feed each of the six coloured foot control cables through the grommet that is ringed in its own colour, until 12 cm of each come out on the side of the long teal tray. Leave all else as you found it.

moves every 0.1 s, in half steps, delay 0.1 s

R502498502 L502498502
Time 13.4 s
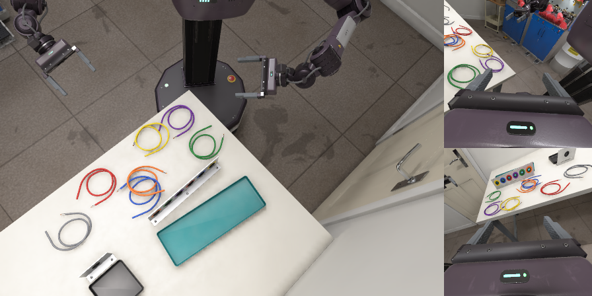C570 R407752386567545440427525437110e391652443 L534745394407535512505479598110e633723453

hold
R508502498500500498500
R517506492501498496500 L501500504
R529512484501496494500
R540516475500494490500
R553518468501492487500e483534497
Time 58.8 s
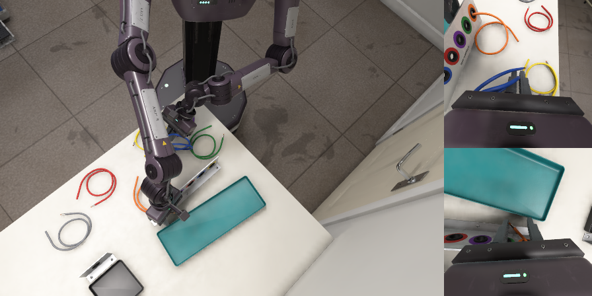C570 R482781282514597478444490418039e462695373 L474775344453571448426500567005e574747419

R489496488
R498494498498500500500
R497494505
R498496509498500500462
hold
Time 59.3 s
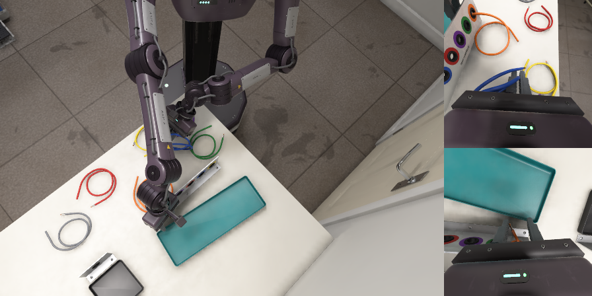C570 R481781279514597478444489418039e466699374 L474775344453571448426500567005e574747419

hold
hold
hold
hold
hold
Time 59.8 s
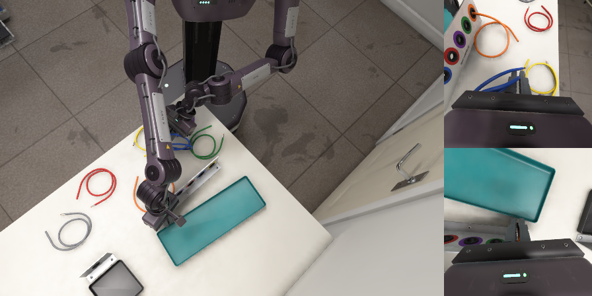C570 R481781279513597478444489418005e466699374 L474775344453571448426500567005e574747419

hold
hold
R511490496492504491500
R524480481484510481500
R531474473479512476500
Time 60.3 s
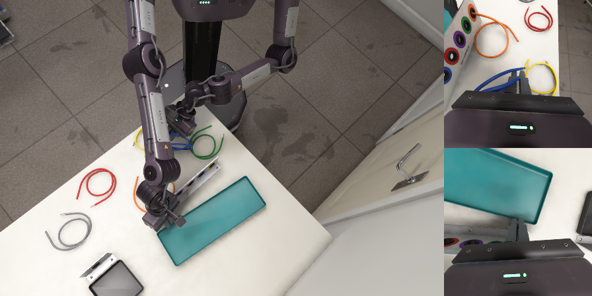C570 R483779276519594472440488421003e464698373 L474775344453571448426500567005e574747419

R533472471477512476500
R532468469474512475500
R534466468474510475500
R534468466473510477500
R534470466473512477500
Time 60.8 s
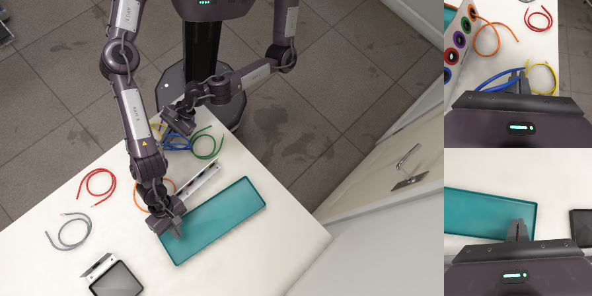C570 R491772267534580451430486430003e450696373 L474775344453571448426500567005e574747419

R534468466471512478500
R532468467471510480500
R532466467470510482500
R532466467470510482500
R522476479479508486500
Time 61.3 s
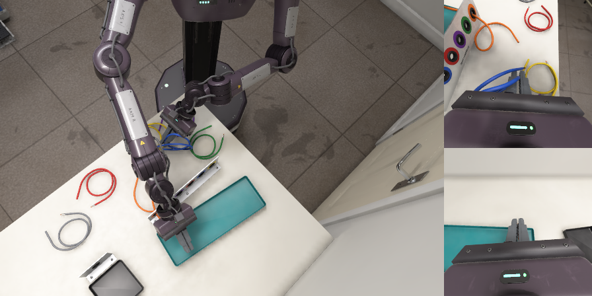C570 R500762255541554426420483443003e444703375 L474775344453571448426500567005e574747419

R509488492
hold
hold
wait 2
R501496506
R502496508
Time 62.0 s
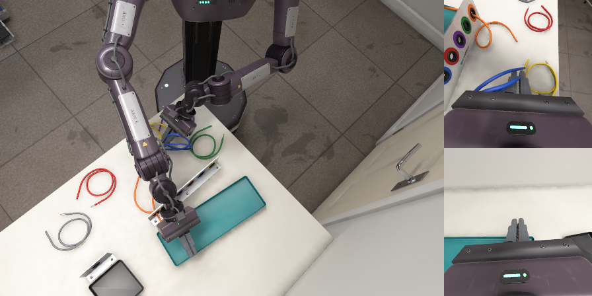C570 R501761254541550424418483445003e445704375 L474775344453571448426500567005e574747419

hold
R501498504498500500500
hold
hold
R501496504
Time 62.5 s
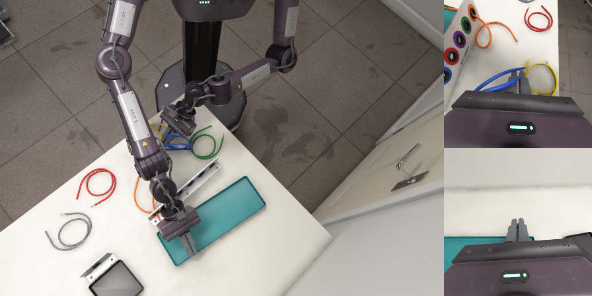C570 R501761254541550423418482445003e444704375 L474775344453571448426500567005e574747419

hold
hold
R501496504500500500523
hold
hold
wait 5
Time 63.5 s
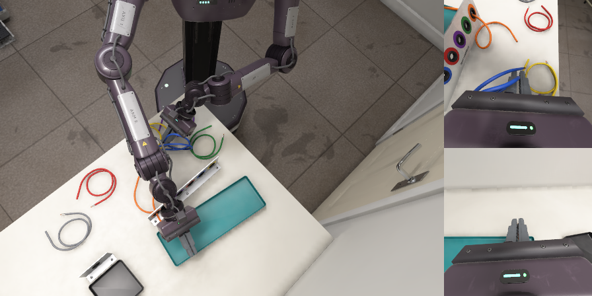C570 R501761254541550423418482445015e444704375 L474775344453571448426500567005e574747419

hold
hold
hold
Le509480484
Le521460463
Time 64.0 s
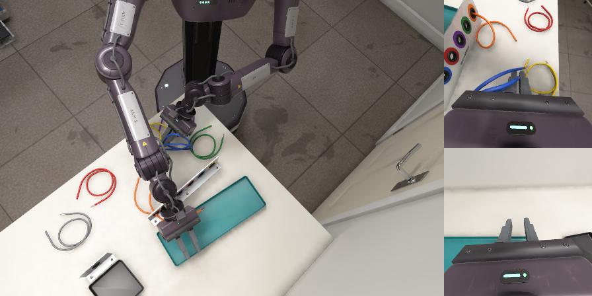C570 R501761254541550423418482445026e444704375 L474775344453571448426500567005e574747419

L502498502e525448454
Le523444452
Le519440453
Le515438456
Le510436459
